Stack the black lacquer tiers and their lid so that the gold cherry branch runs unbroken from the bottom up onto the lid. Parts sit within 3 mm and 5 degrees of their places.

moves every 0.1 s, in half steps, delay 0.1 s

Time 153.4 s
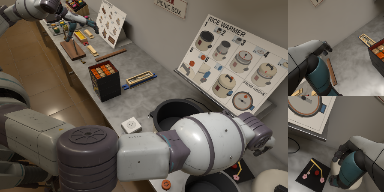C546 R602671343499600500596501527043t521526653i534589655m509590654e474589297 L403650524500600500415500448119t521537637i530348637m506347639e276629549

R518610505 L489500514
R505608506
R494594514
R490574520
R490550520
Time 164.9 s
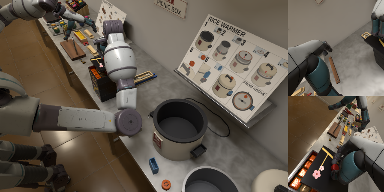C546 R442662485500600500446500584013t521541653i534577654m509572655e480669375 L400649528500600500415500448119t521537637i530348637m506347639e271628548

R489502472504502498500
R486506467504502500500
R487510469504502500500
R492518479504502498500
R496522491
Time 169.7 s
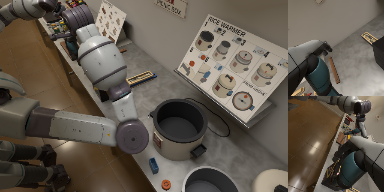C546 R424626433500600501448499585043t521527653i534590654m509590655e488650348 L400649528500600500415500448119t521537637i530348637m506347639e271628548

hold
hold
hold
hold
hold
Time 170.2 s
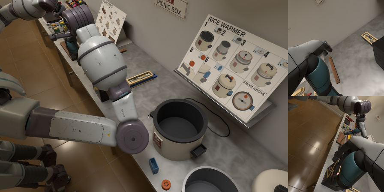C546 R424626433500600501448499585043t521527653i534590654m509590655e488650348 L400649528500600500415500448119t521537637i530348637m506347639e271628548

done
